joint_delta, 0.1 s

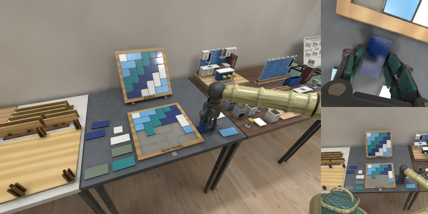R joints 100 70 72 115 -91 -81 -52, 640 -396 28, 0 0 -100, 99 10 0, 56. Torso joints 625. Base. Camera 134 -19 625, 76 -16 -63, -21 -98 0

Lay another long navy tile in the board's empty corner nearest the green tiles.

R497499496499496506501500
